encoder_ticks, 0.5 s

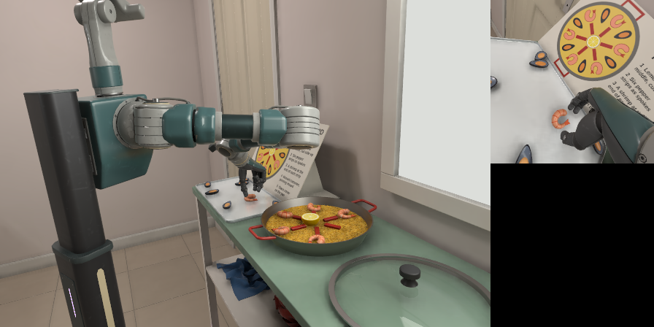R joints 83 53 -105 129 35 -74 91, 465 -120 45, 0 0 -100, 100 -5 0, 43, tips 15 18 125, 23 76 125, 6 76 125, -10 40 66, -21 39 60. Torso joints 703. Base. Camera -451 -848 475, 75 61 -27, 61 -79 -7
2989,2655,851,3513,2446,1208,3083,43,15,18,125,23,76,125,6,76,125,-10,40,66,-21,39,60,703,0,0,2048

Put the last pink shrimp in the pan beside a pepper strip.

2950,2628,843,3472,2406,1238,3084,47,15,16,125,23,78,125,6,78,125,-10,40,66,-21,39,60,703,0,0,2048
